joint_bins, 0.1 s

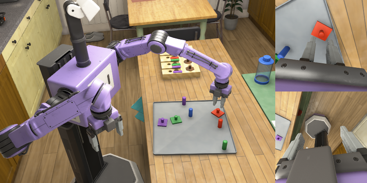R joints 160 70 55 112 0 -145 123, 375 -331 340, 0 0 -100, -41 -91 0, 94. L joints 120 -5 -17 62 40 -72 -93, 633 293 80, 0 0 -100, 99 -15 0, 29. Torso joints 708. Base. Camera 824 -863 1082, -39 68 -62, 89 45 -8

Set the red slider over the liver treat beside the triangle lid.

128 129 128 128 128 128 128 255 124 127 127 127 129 132 126 79 128 128 128 128
